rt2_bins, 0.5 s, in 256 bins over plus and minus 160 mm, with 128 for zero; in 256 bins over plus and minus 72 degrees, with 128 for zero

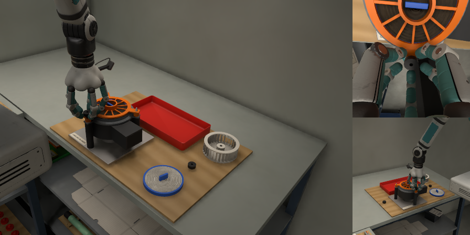R 457 160 153, 0 0 -100, -82 -57 0, 34, tips 0 -25 147, 24 -8 146, 15 20 146, -15 20 146, -24 -7 147. Base. Camera -59 -485 652, 71 46 -53, 58 -81 7

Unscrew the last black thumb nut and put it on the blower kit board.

0 128 128 128 128 127 136 243 128 134 128 123 130 128 125 124 128 131 123 128 133 129 128 128 128 128
